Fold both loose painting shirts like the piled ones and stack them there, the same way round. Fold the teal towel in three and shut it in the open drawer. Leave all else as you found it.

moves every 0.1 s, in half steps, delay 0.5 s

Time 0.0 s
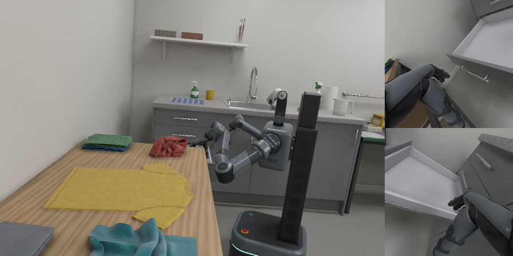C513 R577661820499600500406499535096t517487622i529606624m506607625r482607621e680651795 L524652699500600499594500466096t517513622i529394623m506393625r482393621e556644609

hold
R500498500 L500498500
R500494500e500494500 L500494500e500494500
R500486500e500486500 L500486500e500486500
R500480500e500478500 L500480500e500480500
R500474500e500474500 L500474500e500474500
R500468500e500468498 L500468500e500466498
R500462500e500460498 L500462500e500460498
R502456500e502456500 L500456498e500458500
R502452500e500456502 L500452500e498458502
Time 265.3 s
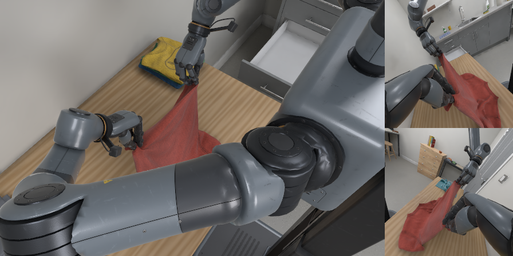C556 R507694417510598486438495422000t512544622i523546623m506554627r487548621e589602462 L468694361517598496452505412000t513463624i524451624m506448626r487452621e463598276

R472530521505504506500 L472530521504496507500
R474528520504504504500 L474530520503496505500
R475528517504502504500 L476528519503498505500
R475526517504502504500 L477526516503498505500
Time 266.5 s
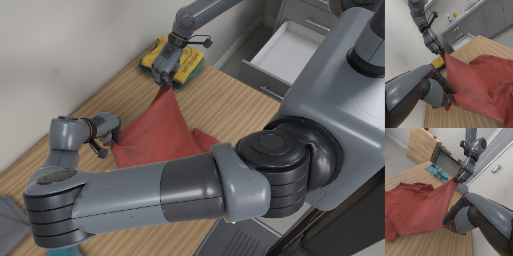C556 R487714431498600495433495425000t512544622i523545623m506554627r487548621e575617459 L449714375504600504458505410000t513463624i524451624m506448626r487452621e460616289

hold
hold
hold
hold
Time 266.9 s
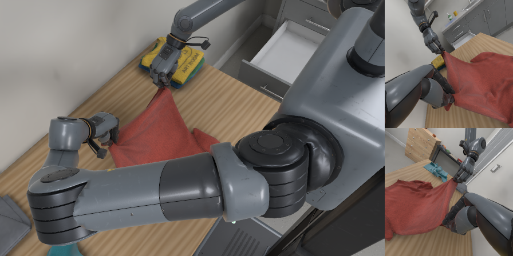C556 R485716432497600496433495426000t512545622i523542622m506555627r487548621e574619459 L447716376502600505458505410000t513463624i524451624m506448626r487452621e460617290

hold
hold
R500498500 L500498500
Re498496501 Le498496501
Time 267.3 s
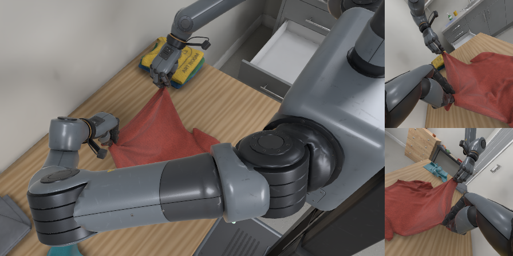C556 R486716432497600496433495426000t512546621i523542622m506555627r487548621e574619459 L447716376502600505458505410000t513463624i524451624m506448626r487452621e460617290

Re499498503 Le497498499
hold
Re506506504 Le500504496
Re508508503 Le499506494
Re509510504 Le501506493
Re509510504 Le501506493
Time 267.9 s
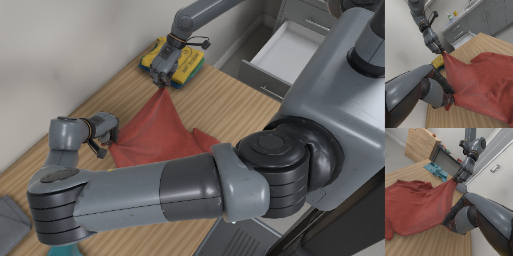C556 R485716432497600496433495426000t512546621i523542622m506555627r487548621e574618459 L447716376502600505458505409000t513463624i524451624m506448626r487452621e460617290

Re509512504 L502498499e501508493
R500498500500502500500e511512504 Le500510491
Re511512504 L500498500e501510493
R502498499500500500500e510514502 Le503510492
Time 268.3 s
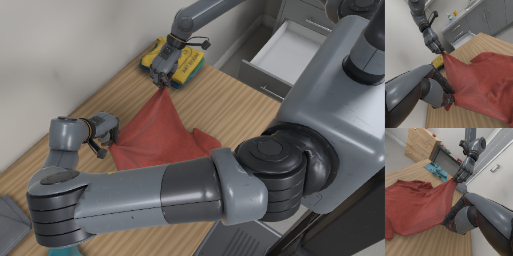C556 R486716432497600496433495426000t512546621i523542622m506555627r487548621e575619460 L447716376502600505458505410000t513463624i524451624m506448626r487452621e460618289

Re510518502 Le502512490
Re510518502 Le503514492
Re510520502 Le504514491
Re512524501 Le504516491
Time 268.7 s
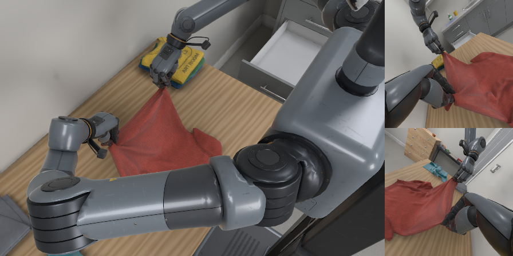C556 R485716432496600496433495426000t512546621i523542622m506555627r487548621e577622460 L447716376502600505458505409000t513463624i524451624m506448626r487452621e460620287

Re512524501 Le504518491
Re509524500 Le504518491
R500500500e509522500 L499500498e504518491
Re509522500 Le504516491
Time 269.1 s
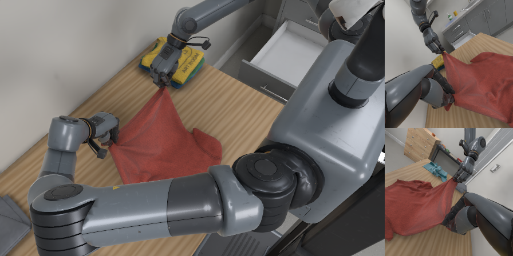C556 R485716432496600496433495426000t512546621i523542622m506555627r487548621e579625461 L447716376502600505458505409000t513463624i524451624m506448626r487452621e460622285

Re509520500 Le505516493
Re509522500 Le505518493
Re508522498 Le505518493
Re508522498 Le505518493
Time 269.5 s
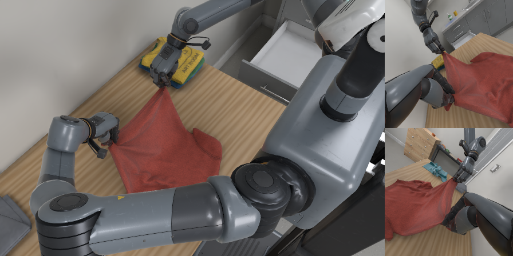C556 R485716432496600496433495426000t512546621i523542622m506555627r487548621e581630461 L447716376502600505458506409000t513463624i524451624m506448626r487452621e461626283

R502500499e508522498 Le505520493
Re508522498 Le506520495
Re508526498 Le506522495
Re508526498 L500500500e505524493
